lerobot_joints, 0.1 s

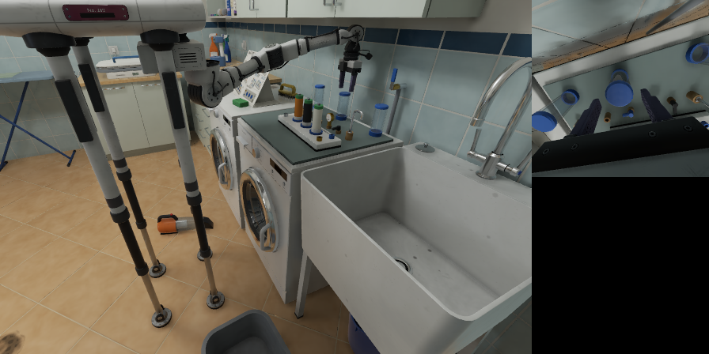R joints -24 105 86 48 -98 -103 -24, 902 -6 1019, 0 1 -100, -3 -100 -1, 70. Torso joints 582. Base. Camera 78 -1023 1307, 31 78 -53, 93 -38 -1
{"j1.pos": -24.3, "j2.pos": 104.9, "j3.pos": 85.9, "j4.pos": 48.1, "j5.pos": -98.3, "j6.pos": -103.0, "j7.pos": -23.7, "grip.pos": 64, "t1.pos": 582.0, "forward.pos": 0.0, "left.pos": 0.0, "turn_left.pos": 0.0}

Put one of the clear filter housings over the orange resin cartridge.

{"j1.pos": -24.9, "j2.pos": 104.0, "j3.pos": 85.9, "j4.pos": 49.3, "j5.pos": -97.9, "j6.pos": -102.3, "j7.pos": -24.1, "grip.pos": 64, "t1.pos": 581.9, "forward.pos": -0.1, "left.pos": 0.0, "turn_left.pos": 0.0}
